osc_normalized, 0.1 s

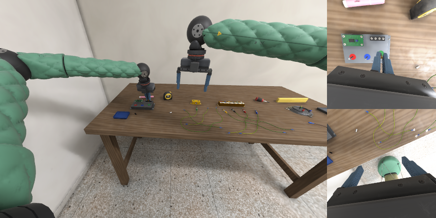R 641 33 1045, 0 0 -100, 0 -100 0, 110. L 794 322 876, 26 0 -97, 0 -100 0, 7. Camera 148 27 1228, 81 23 -53, 27 -96 0

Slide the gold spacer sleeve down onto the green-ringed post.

[0.000, -0.003, 0.000, 0.000, 0.000, 0.000, -1.00, -0.001, -0.008, -0.012, 0.000, 0.000, 0.000, 1.00]
